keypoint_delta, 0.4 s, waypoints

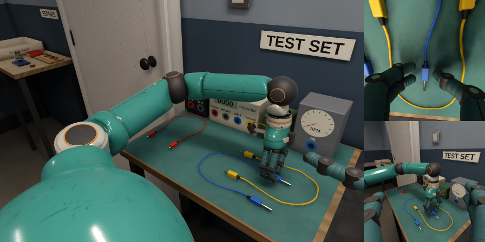R 245 230 287, -23 7 97, 97 -3 23, 126, tips 0 -75 146, 12 74 147, -12 74 147. L 234 490 527, 2 99 -13, 69 8 72, 26, tips 0 22 146, 12 -21 147, -12 -21 147. Base. Camera 514, -2 51 86, 100 5 0

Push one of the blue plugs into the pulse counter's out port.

R500500500 L500509500488498488512500513t500491500i500510500m500510500
